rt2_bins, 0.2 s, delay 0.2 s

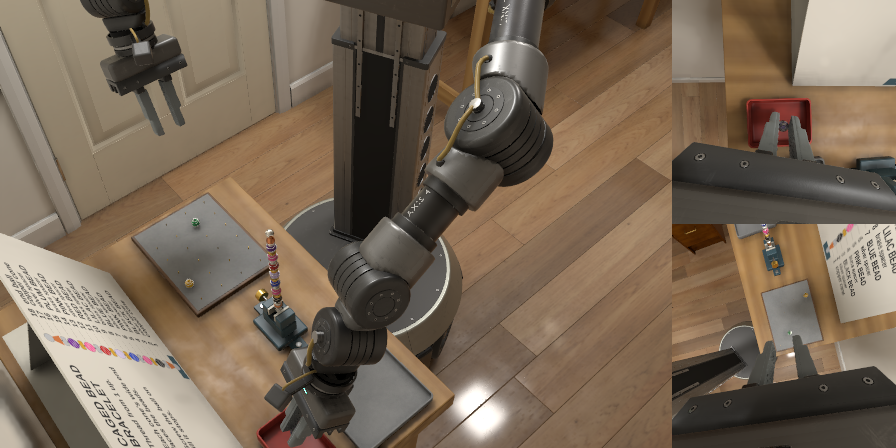R 425 -160 244, 19 36 -91, 88 -47 0, 25. L 724 195 56, 32 -25 -91, -63 -77 -1, 14. Base. Camera 1091 429 1045, -57 -26 -78, -41 91 0

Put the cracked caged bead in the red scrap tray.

0 128 128 128 128 128 128 197 128 128 117 128 128 128 233 128 128 128
